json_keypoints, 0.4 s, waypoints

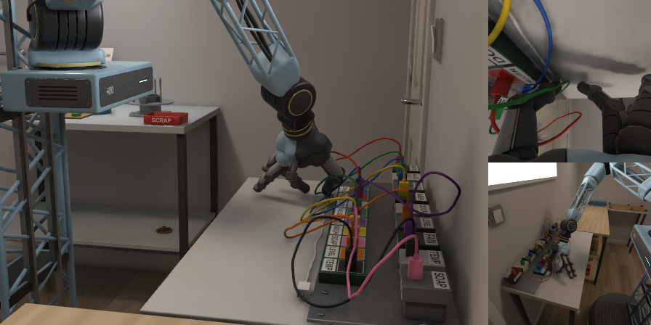R 589 84 31, 17 56 -81, -96 27 -1, 28, tips 0 -27 176, 30 124 157, 0 25 178, -30 125 157. Base. Camera 673 -1274 394, -17 96 -22, 98 18 0
{"arm": {"points": [568.8, 15.9, 128.3, 611.9, 76.9, 31.3, 565.5, 90.1, 31.0], "thumb": [0.0, -26.9, 176.4], "index": [30.3, 124.4, 157.0], "middle": [0.0, 24.7, 178.4], "ring": [-30.3, 124.7, 157.0]}, "base": [0.0, 0.0, 0.000]}

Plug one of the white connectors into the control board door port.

{"arm": {"points": [559.9, 44.5, 128.4, 602.7, 105.5, 31.2, 556.6, 118.5, 30.9], "thumb": [0.0, -26.9, 175.4], "index": [30.3, 124.3, 157.5], "middle": [0.0, 25.0, 178.6], "ring": [-30.3, 124.0, 157.4]}}
